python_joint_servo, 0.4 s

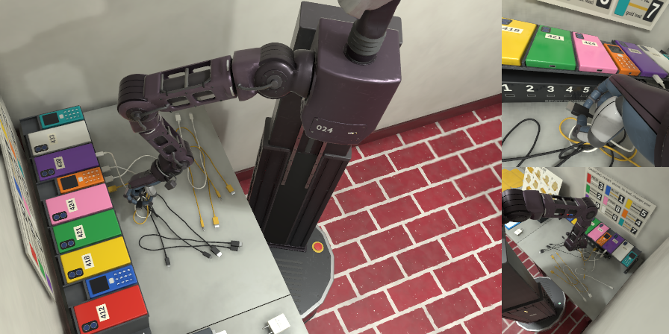R joints 21 71 -115 99 -17 -70 -149, 164 -454 70, 42 0 -91, -2 -100 0, 6, tips 15 26 90, 15 50 92, 5 38 53, -9 36 47, -18 35 43. Torso joints 882. Base. Camera 860 -244 1450, -53 5 -84, -10 99 12
arm.servo_j([0.371, 1.240, -2.012, 1.736, -0.297, -1.225, -2.606])
arm.gripper.move(0.006)
arm.move_thumb(0.015, 0.026, 0.090)
arm.move_index(0.015, 0.050, 0.092)
arm.move_middle(0.005, 0.038, 0.053)
arm.move_ring(-0.009, 0.036, 0.047)
arm.move_little(-0.018, 0.035, 0.043)
torso.move(0.882)
base.move(0.000, 0.000, 0.000)

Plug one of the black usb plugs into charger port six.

arm.gripper.move(0.000)
arm.move_thumb(0.015, 0.036, 0.085)
arm.move_index(0.017, 0.039, 0.087)
base.move(0.005, 0.000, -0.021)
